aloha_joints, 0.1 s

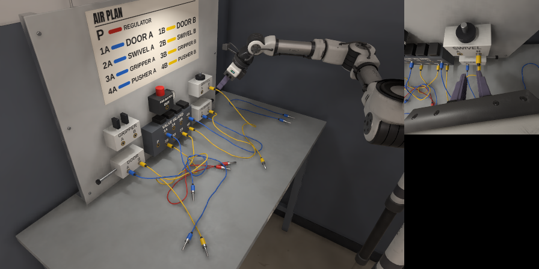R joints 69 99 -86 97 -90 60 17, 852 -150 1059, 55 13 -83, 24 -97 0, 22. Torso joints 681. Base. Camera 288 804 1576, 47 -67 -57, -82 -57 0
[1.213, 1.731, -1.504, 1.700, -1.571, 1.041, 0.300, 0.20, 0.681, 0.000, 0.000, 0.000]

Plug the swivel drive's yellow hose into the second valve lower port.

[1.310, 1.653, -1.445, 1.789, -1.435, 1.064, -0.042, 0.20, 0.681, 0.000, 0.000, 0.000]
